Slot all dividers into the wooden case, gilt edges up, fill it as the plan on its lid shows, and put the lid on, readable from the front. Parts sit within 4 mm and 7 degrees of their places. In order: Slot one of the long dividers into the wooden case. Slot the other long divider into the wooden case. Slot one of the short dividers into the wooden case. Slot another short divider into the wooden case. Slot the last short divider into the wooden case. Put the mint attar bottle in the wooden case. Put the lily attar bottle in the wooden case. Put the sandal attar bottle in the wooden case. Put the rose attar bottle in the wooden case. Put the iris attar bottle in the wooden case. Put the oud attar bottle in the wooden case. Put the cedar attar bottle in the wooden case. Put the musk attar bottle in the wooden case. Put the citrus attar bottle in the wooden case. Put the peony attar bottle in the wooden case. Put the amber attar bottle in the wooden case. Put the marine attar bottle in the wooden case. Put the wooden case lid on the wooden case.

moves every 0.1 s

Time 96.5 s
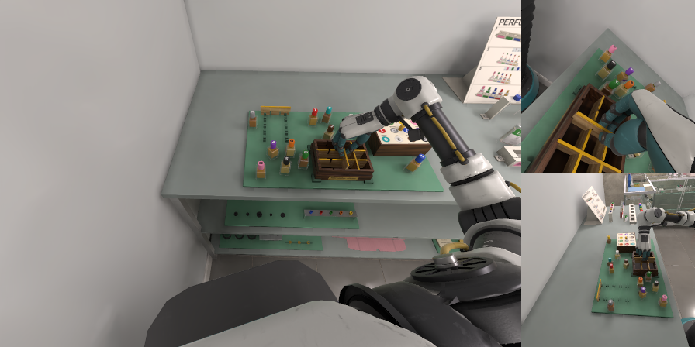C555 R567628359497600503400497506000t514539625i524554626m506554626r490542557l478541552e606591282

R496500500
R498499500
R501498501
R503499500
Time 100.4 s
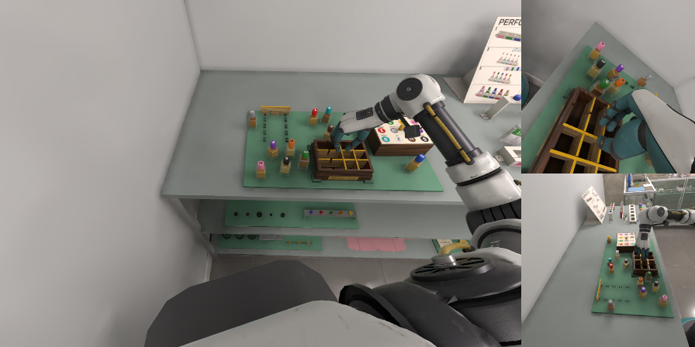C555 R565624362498600503402497521013t515532625i524560625m506560626r490541565l478539559e608589281

R479484523499519500500
R475488528499519500500
R473491531500519500500
R472494532500520500500
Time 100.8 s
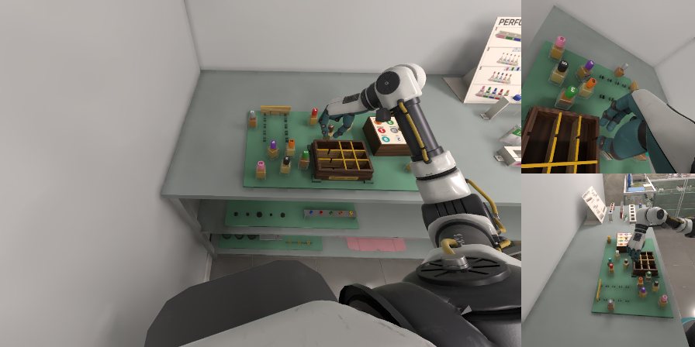C555 R556619373498600502411497546013t515532625i524560625m506560626r490541566l478539560e596599289

R473497531500519500500
R473499531500519500500
R473500531500519499500
R472501531500520499500
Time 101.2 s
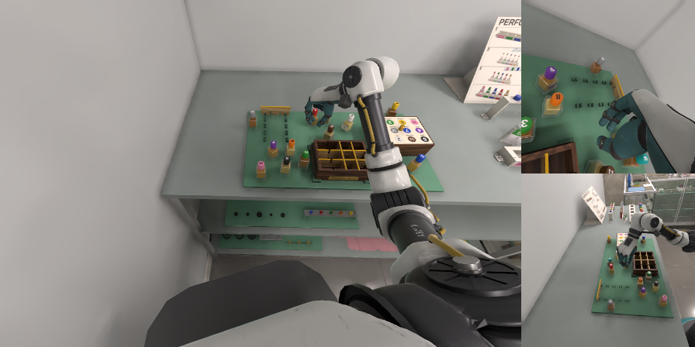C555 R546620386498600502426497567013t515532625i524560625m506560626r490541566l478539560e575607299

R473502530500519499500
R473503531500520499500
R474504531500519499500
R473505531500519499500
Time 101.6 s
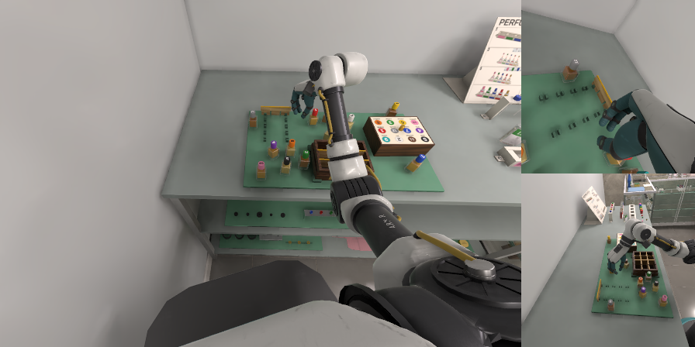C555 R536621398498600501446499584013t515532625i524560625m506560626r490541566l478539560e555608306

R474506530500519499500
R473507530500520499500
R474507529500519499500
R476507528501519499500
